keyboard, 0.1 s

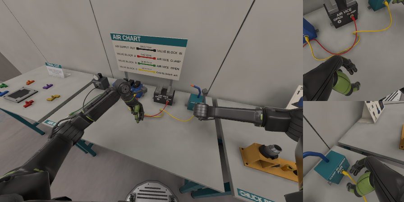R 310 525 447, -15 71 69, 97 26 -5, 28, tips 15 25 124, 24 68 125, 7 68 125, -10 40 66, -22 39 59. L -72 498 348, 12 77 -62, -28 -57 -77, 28, tips 15 -25 124, 24 -68 125, 7 -68 125, -10 -41 66, -21 -40 59. Base. Camera 628, 0 70 71, 100 0 0

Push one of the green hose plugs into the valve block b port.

R> a3 r2 s1 k1 q4 l1 x1 L> a10 s8 i2 e4
